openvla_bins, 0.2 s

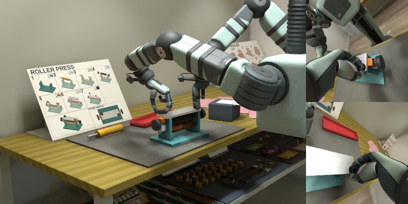R 168 14 1616, 2 98 22, -2 -22 98, 22, tips 12 22 104, 20 57 105, 5 56 106, -8 34 55. L 29 29 1549, 2 98 21, -98 -2 19, 22, tips 13 -23 104, 20 -58 106, 5 -58 105, -8 -34 55. Base. Camera 493, -2 -98 -22

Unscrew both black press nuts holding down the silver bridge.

128 128 128 127 68 115 15 129 131 126 128 122 127 128 125 127 128 128 127 128 128 127 127 67 116 18 129 122 126 127 131 127 128 131 127 128 128 127 128 128 128
